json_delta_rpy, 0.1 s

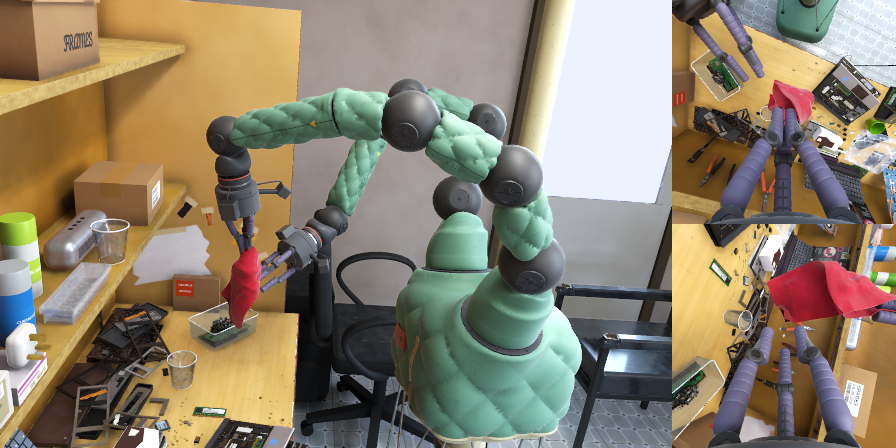R 500 -110 252, 74 56 -37, -10 64 76, 29. L 537 -40 353, -18 -7 -98, -63 77 6, 3. Camera 593 1061 829, -20 -92 -35, -98 18 8

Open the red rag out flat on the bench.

{"left": {"grip": 0.00}}
